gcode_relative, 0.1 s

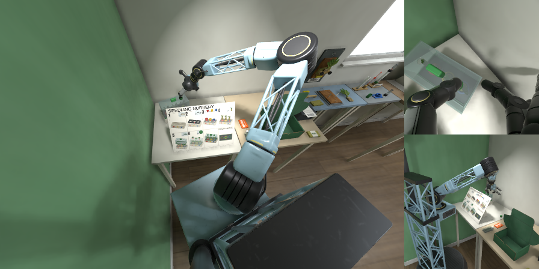R 814 -91 179, 49 29 -82, 50 -86 0, 39, tips 0 -32 175, 30 125 157, 0 30 178, -30 122 159. Base. Camera 3 170 844, 51 -26 -82, -46 -89 0

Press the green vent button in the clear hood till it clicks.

G91 G1 X-0.7 Y-0.4 Z-2.3 A0.0 B0.0 C0.0 S40.3
